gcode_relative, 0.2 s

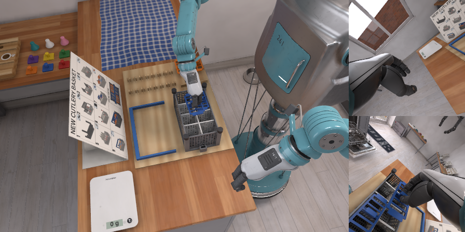R 456 -18 194, -1 0 -100, 13 99 0, 6, tips 15 36 124, 21 56 125, 4 58 125. L 480 390 393, 0 0 -100, -100 1 0, 40, tips 15 -19 124, 21 -74 125, 4 -74 125. Base. Camera 706 564 1027, -15 -54 -83, -94 34 -5

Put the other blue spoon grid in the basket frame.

T1 G91 G1 X15.7 Y27.6 Z-12.1 A0.0 B0.0 C0.0 S0.0
T2 G91 G1 X0.0 Y0.0 Z0.0 A0.0 B0.0 C0.0 S39.9
